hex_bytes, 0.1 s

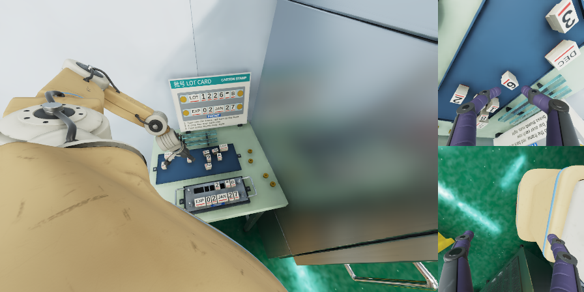R 212 926 -296, 0 100 0, -73 0 68, 126, tips 0 -74 146, 0 74 147. L -159 614 441, 10 93 36, -81 -14 57, 35, tips 0 26 146, 0 -25 146. Base. Head 43 50. Camera 1523, 0 77 64, 100 0 0

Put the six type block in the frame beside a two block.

80080080080080080000080080080080080080080280B80B8BB8C2A44B94800800800800800800800800800800800
